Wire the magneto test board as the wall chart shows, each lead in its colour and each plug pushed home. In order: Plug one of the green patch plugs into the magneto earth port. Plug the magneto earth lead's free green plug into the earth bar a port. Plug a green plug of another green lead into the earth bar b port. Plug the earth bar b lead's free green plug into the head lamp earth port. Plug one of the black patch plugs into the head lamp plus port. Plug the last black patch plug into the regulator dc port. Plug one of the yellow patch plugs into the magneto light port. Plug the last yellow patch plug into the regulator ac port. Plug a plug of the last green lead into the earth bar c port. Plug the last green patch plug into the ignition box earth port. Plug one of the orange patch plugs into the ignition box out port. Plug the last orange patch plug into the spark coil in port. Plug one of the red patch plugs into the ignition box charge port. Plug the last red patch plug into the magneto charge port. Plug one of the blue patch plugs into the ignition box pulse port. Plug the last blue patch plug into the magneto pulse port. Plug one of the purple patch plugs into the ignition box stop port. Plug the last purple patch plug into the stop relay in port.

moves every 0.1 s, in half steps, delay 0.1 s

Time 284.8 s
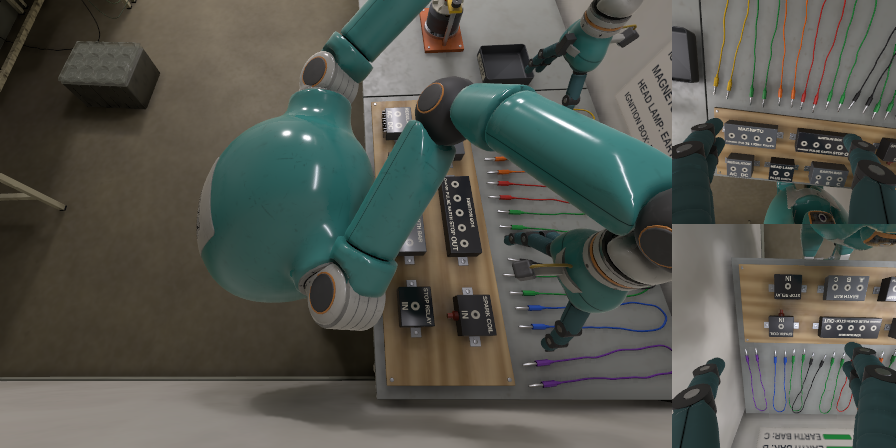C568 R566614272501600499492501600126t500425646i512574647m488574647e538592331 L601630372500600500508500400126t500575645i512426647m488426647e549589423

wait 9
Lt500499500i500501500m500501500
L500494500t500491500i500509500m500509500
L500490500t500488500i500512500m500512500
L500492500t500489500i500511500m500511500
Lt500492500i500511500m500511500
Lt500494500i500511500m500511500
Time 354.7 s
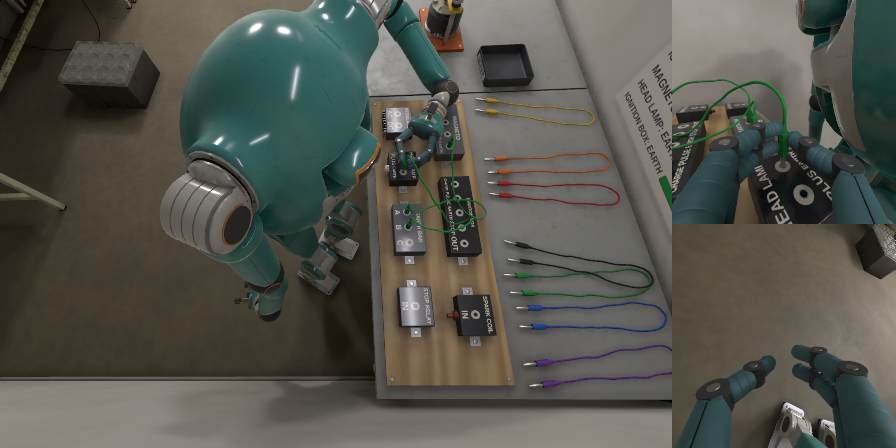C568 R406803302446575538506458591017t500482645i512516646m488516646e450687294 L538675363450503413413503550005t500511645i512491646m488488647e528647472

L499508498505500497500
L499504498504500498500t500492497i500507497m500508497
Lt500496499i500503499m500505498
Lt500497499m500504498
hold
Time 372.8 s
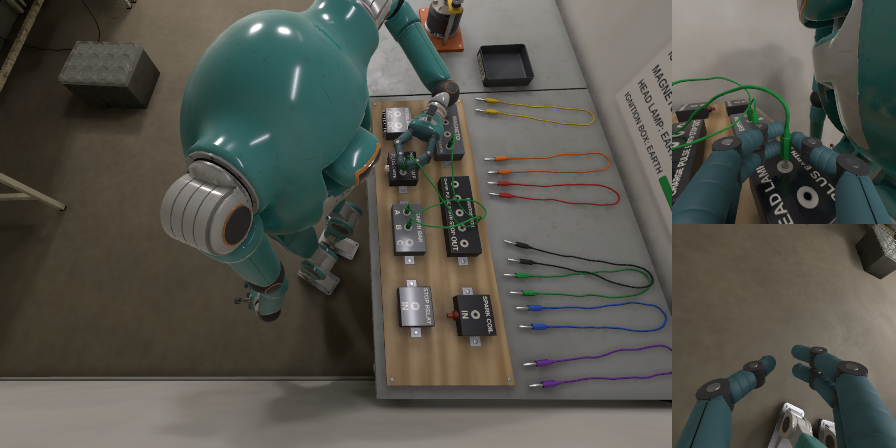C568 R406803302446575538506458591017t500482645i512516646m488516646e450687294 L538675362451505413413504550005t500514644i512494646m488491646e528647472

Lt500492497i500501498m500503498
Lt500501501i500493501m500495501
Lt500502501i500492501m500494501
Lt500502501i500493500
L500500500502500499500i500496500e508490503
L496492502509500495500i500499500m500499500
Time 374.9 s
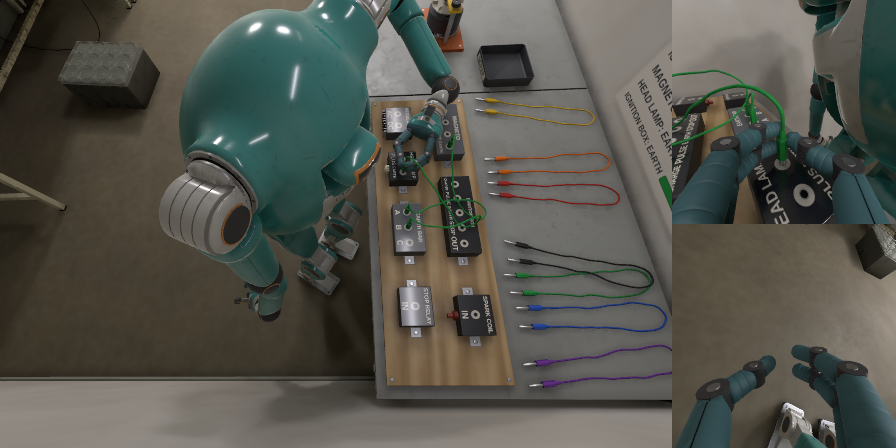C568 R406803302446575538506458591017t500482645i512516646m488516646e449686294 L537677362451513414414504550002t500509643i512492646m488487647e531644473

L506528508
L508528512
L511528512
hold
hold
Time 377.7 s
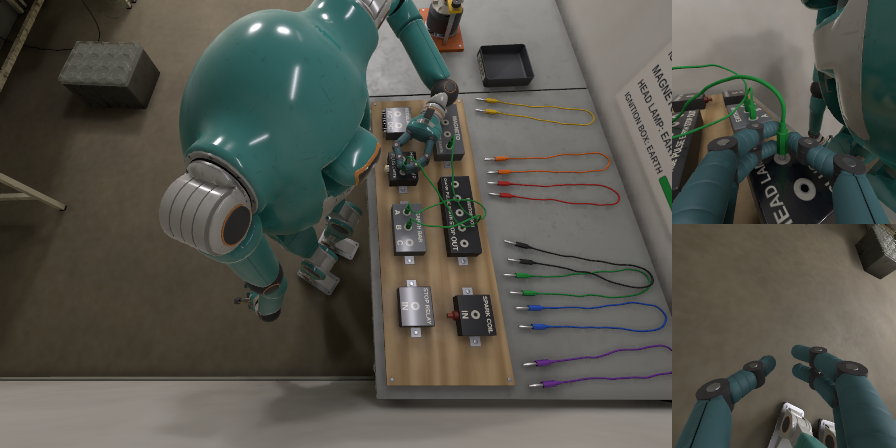C568 R406803302446575538506458591017t500482645i512516646m488516646e449686294 L537678362451513414414504550005t500510643i512489647m488488646e530645473

hold
L504520507
hold
hold
L504510507
L504502507t500477486i500522489m500522490
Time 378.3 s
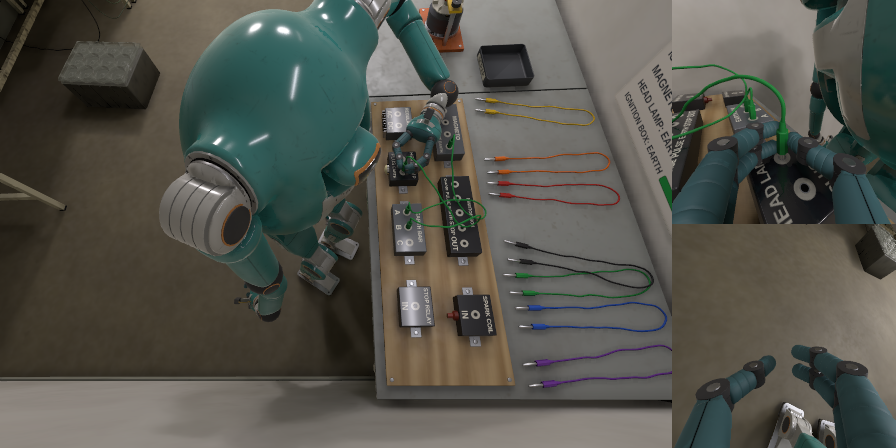C568 R406803302446575538506458591017t500482645i512516646m488516646e449687294 L537678362451512414414504550005t500510643i512489647m488488646e530645473

L503500505t500492496i500508497m500508497
Lt500501500i500499500m500499500
L503502505t500501500i500498500m500498500
L503500505
L503490505
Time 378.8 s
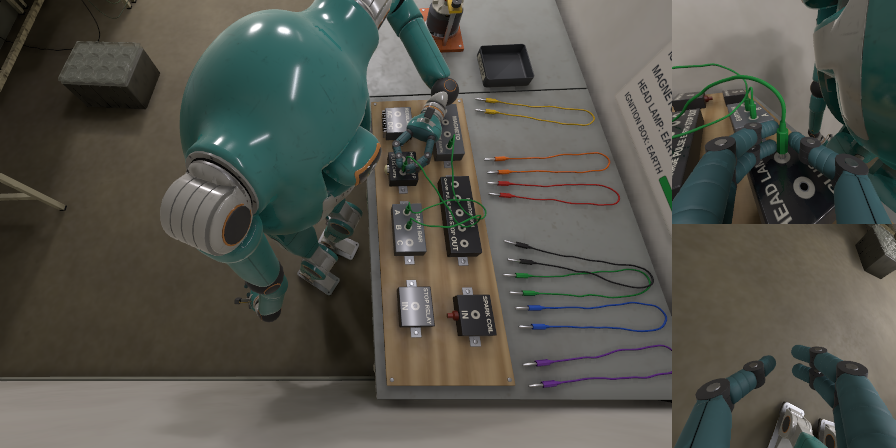C568 R406803302446575538506458591017t500482645i512516646m488516646e450687294 L537678363451514414413504550011t500513644i512485648m488485647e530644473

L502480504t500498499i500507497m500505498
L501484502t500484493i500518492m500515494
Lt500473484i500526487m500525488
L500502500t500470481i500527486m500526487
Lm500526487
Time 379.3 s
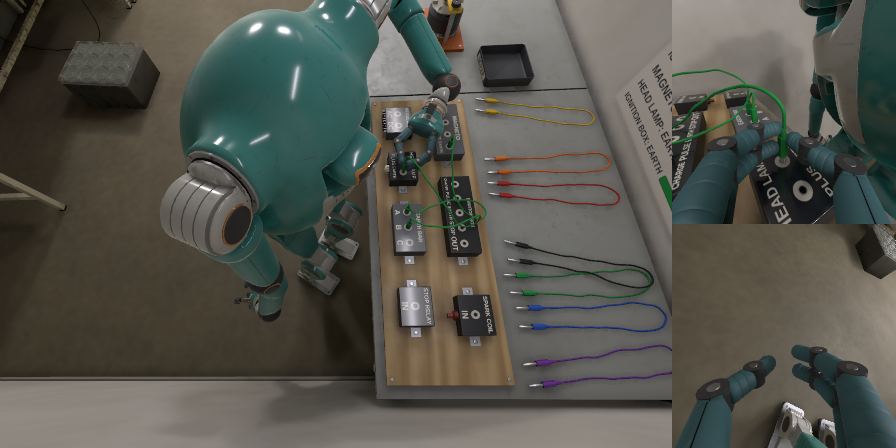C568 R406803302446575538506458591017t500482645i512516646m488516646e450687294 L538675363451514414413504550004t500510643i512490646m488488645e530642474

hold
L500504500i500526485
L500506500
L498508501
L498514501
L501520502
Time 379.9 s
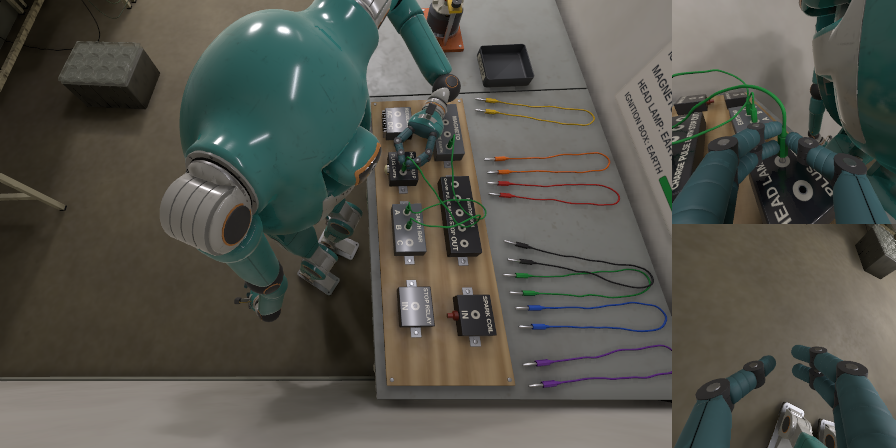C568 R406803302446575538506458591017t500482645i512516646m488516646e450687294 L538676363451513414413504550003t500510643i512490646m488488646e530642474

L501524502e503506496
L500526500e504506495
L500528500
L497524499t500479487i500524487m500521489
L497520499
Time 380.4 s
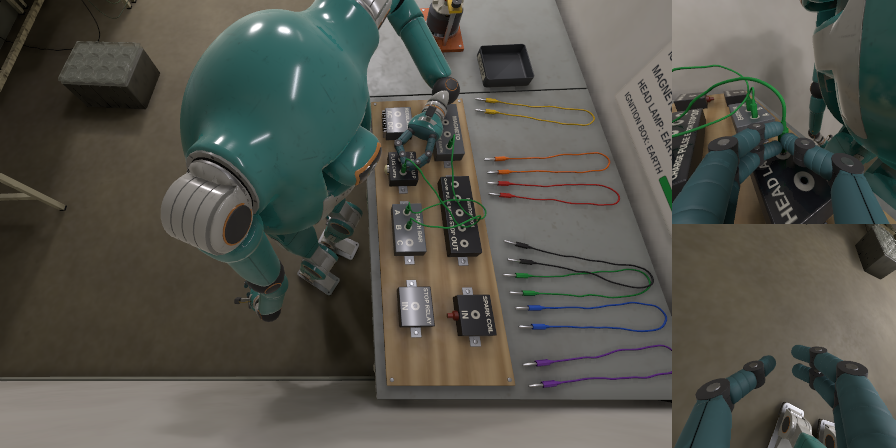C568 R406803302446575538506458591017t500482645i512516646m488516646e450687294 L538678364451513414413504550000t500505640i512491645m488491645e530643473

L496518497
L496514497t500478486i500525487m500522488
hold
Lt500477485i500526486m500523487
hold
Li500525486m500523488
L497504499502500499500t500485492i500518491m500516492
L500498500500500500500t500501501i500503498m500502499
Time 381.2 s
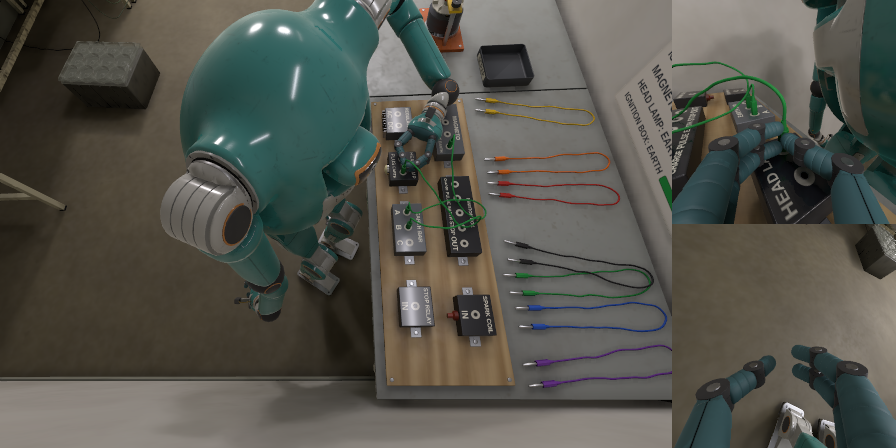C568 R406803302446575538506458591017t500482645i512516646m488516646e450687294 L538679364451513414413504550000t500505641i512491646m488491645e530644473

Lt500513505i500492501m500492502
L499498498t500515505i500490501m500489502
Lt500516505i500488502m500489502
Lt500507502i500494501m500495501
Lt500501500i500499500m500499500
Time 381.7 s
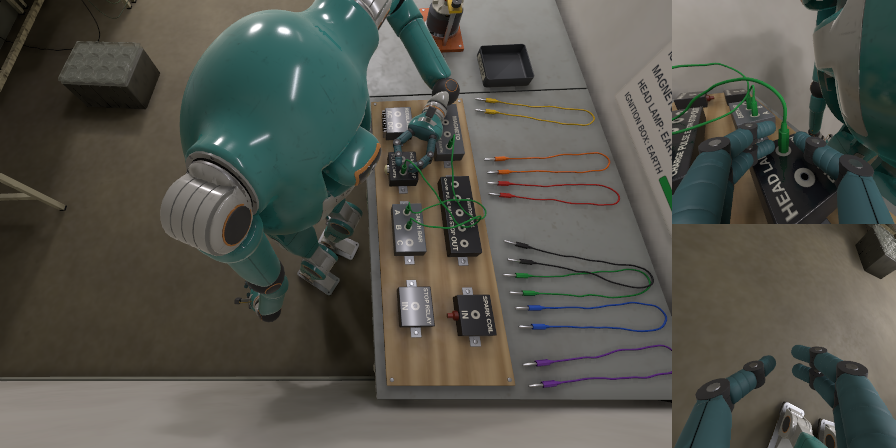C568 R406803302446575538506458591017t500482645i512516646m488516646e450687294 L538679364451513414413504550023t500521646i512481647m488481647e530644473

Lt500498499
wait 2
Lt500497499i500502499m500503499
Lt500485494i500511496m500511496
Lt500497499i500503499m500503499
Lt500487494i500511496m500511496
Lt500479488i500518492m500518492
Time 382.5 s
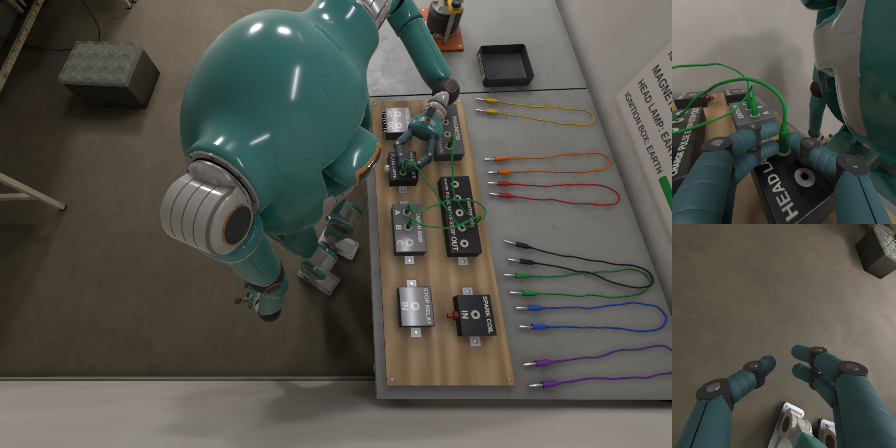C568 R406803302446575538506458591017t500482645i512516646m488516646e450687294 L538679364451513414413504550005t500511642i512488644m488488644e530644473

Lt500478488i500518492m500518492
L496496497t500511506i500492504m500493503
L491490491502500499500t500514507i500489505m500491504
L490488489t500507504i500496503m500497502
L495494494503500501500t500498500i500501500
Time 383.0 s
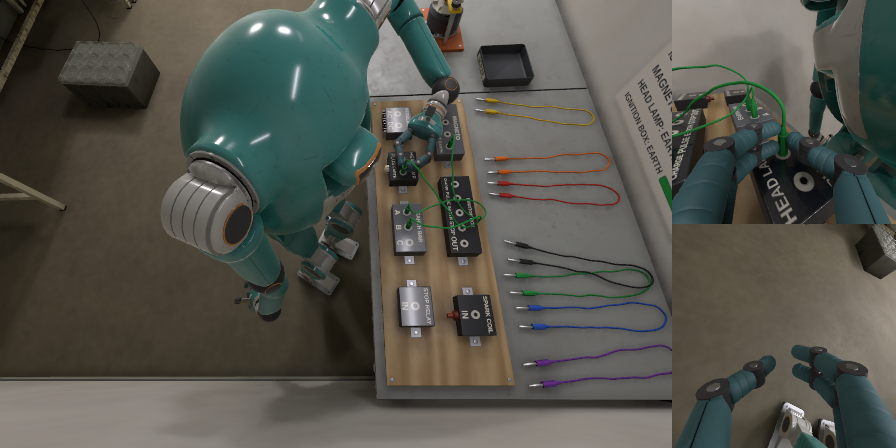C568 R406803302446575538506458591017t500482645i512516646m488516646e450687294 L537678363451513414413504550012t500515645i512486646m488486646e530643474

L499500498i500504499m500505499
L500504500t500495498i500504499m500505499
Lt500495498i500504499m500507498
Lt500494498i500505499m500507498
Lt500493497i500505498m500507498
L498504501t500492497i500506498m500508498
L498506501t500491496i500507497m500509497
L499510503t500490496
